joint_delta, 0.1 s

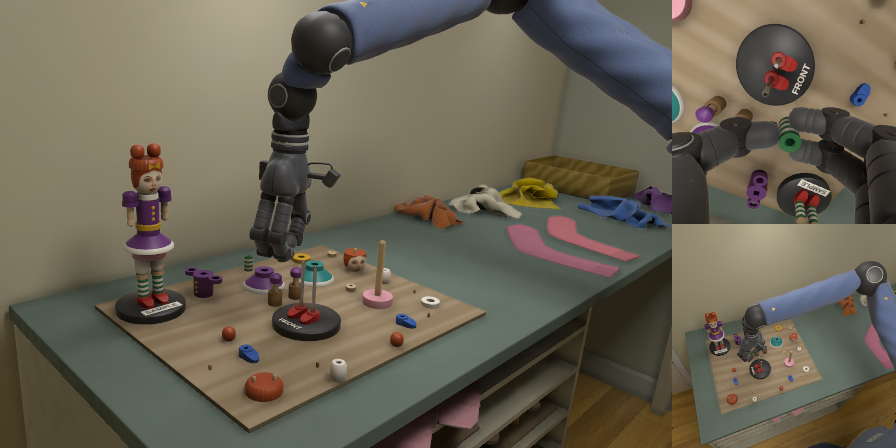R joints 124 9 -119 93 -65 31 76, 781 75 137, 1 1 -100, -11 99 1, 6, tips 0 -15 158, 15 13 159, -15 15 159. Torso joints 513. Camera 290 885 488, 42 -86 -30, -89 -46 6

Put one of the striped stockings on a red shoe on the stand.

R519520510550499504528496t500502499i500499499m500499499
